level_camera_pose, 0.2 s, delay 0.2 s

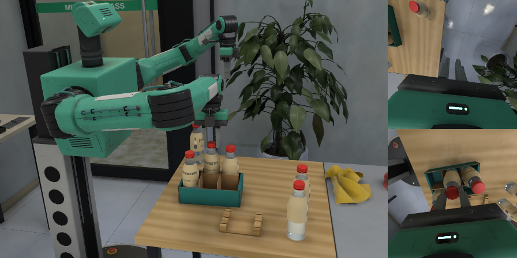R 42 526 1248, 0 100 -1, 98 0 -18, 30. L 128 373 1622, 0 100 0, 22 0 98, 15. Base. Camera 1493, -1 35 94, 100 4 0
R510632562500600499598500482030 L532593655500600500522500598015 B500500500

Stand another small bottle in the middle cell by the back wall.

R511634562500600499598500482024
